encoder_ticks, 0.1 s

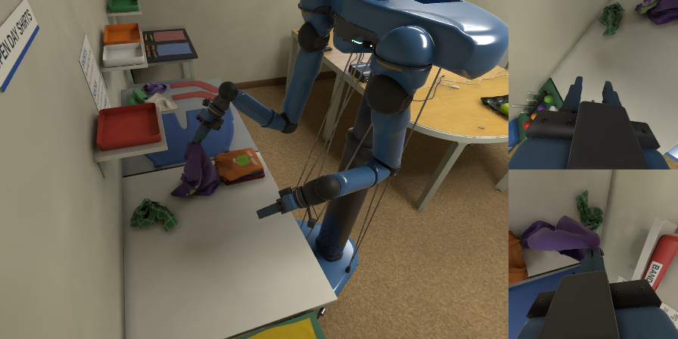R joints 1 4 128 10 -92 -108, 545 -183 306, 63 16 -76, 70 30 65, 3. L joints 16 -32 139 33 -62 -85, 401 197 253, 77 -28 -57, -62 -53 -58, 40. Torso joints 766. Base. Camera 652 769 1023, -25 -69 -68, -95 32 3
2056,2096,3502,2160,997,821,3,2234,1685,3629,2427,1342,1084,40,766,0,0,2048

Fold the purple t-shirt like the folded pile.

2057,2090,3502,2161,1005,820,0,2234,1683,3621,2430,1350,1078,40,782,0,0,2048
